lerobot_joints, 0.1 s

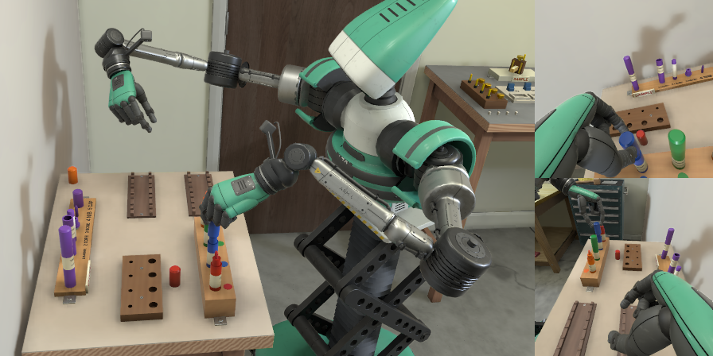R joints 97 49 -65 57 127 -102 -26, 530 -270 186, -48 31 -82, 53 85 0, 21, tips 15 22 124, 15 72 126, 7 43 74, -10 40 66, -22 39 60. L joints 87 59 -61 120 66 -70 64, 529 124 158, 11 -34 -93, -99 3 -13, 9, tips 15 -31 124, 15 -63 125, 7 -45 62, -10 -42 56, -22 -41 51. Torso joints 219. Base. Camera 956 1001 843, -45 -73 -51, -88 47 9
{"right_j1.pos": 97.3, "right_j2.pos": 49.4, "right_j3.pos": -65.1, "right_j4.pos": 57.4, "right_j5.pos": 126.5, "right_j6.pos": -102.1, "right_j7.pos": -25.9, "right_grip.pos": 22, "right_thumb_x.pos": 15.0, "right_thumb_y.pos": 22.0, "right_thumb_z.pos": 124.2, "right_index_x.pos": 15.1, "right_index_y.pos": 72.0, "right_index_z.pos": 125.7, "right_middle_x.pos": 6.7, "right_middle_y.pos": 43.4, "right_middle_z.pos": 73.9, "right_ring_x.pos": -10.2, "right_ring_y.pos": 40.1, "right_ring_z.pos": 66.0, "right_little_x.pos": -21.5, "right_little_y.pos": 39.2, "right_little_z.pos": 59.7, "left_j1.pos": 87.1, "left_j2.pos": 59.4, "left_j3.pos": -60.7, "left_j4.pos": 120.0, "left_j5.pos": 66.1, "left_j6.pos": -70.0, "left_j7.pos": 63.5, "left_grip.pos": 9, "left_thumb_x.pos": 15.1, "left_thumb_y.pos": -30.8, "left_thumb_z.pos": 124.1, "left_index_x.pos": 15.2, "left_index_y.pos": -63.5, "left_index_z.pos": 124.7, "left_middle_x.pos": 6.7, "left_middle_y.pos": -45.2, "left_middle_z.pos": 62.5, "left_ring_x.pos": -9.8, "left_ring_y.pos": -42.1, "left_ring_z.pos": 56.0, "left_little_x.pos": -21.8, "left_little_y.pos": -41.5, "left_little_z.pos": 50.9, "t1.pos": 219.3, "forward.pos": 0.0, "left.pos": 0.0, "turn_left.pos": 0.0}

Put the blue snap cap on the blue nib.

{"right_j1.pos": 97.3, "right_j2.pos": 49.4, "right_j3.pos": -65.1, "right_j4.pos": 57.5, "right_j5.pos": 126.6, "right_j6.pos": -102.1, "right_j7.pos": -25.9, "right_grip.pos": 22, "right_thumb_x.pos": 15.3, "right_thumb_y.pos": 22.3, "right_thumb_z.pos": 124.2, "right_index_x.pos": 15.5, "right_index_y.pos": 72.5, "right_index_z.pos": 124.9, "right_middle_x.pos": 6.7, "right_middle_y.pos": 43.5, "right_middle_z.pos": 74.1, "right_ring_x.pos": -10.3, "right_ring_y.pos": 40.1, "right_ring_z.pos": 65.2, "right_little_x.pos": -21.2, "right_little_y.pos": 39.2, "right_little_z.pos": 59.8, "left_j1.pos": 86.4, "left_j2.pos": 59.7, "left_j3.pos": -60.9, "left_j4.pos": 120.4, "left_j5.pos": 65.4, "left_j6.pos": -69.4, "left_j7.pos": 63.7, "left_grip.pos": 0, "left_thumb_x.pos": 16.0, "left_thumb_y.pos": -40.2, "left_thumb_z.pos": 120.7, "left_index_x.pos": 16.5, "left_index_y.pos": -53.9, "left_index_z.pos": 122.0, "left_middle_x.pos": 6.7, "left_middle_y.pos": -45.2, "left_middle_z.pos": 62.4, "left_ring_x.pos": -9.9, "left_ring_y.pos": -42.2, "left_ring_z.pos": 55.9, "left_little_x.pos": -21.1, "left_little_y.pos": -40.6, "left_little_z.pos": 51.6, "t1.pos": 219.3, "forward.pos": -0.1, "left.pos": -0.1, "turn_left.pos": 0.0}
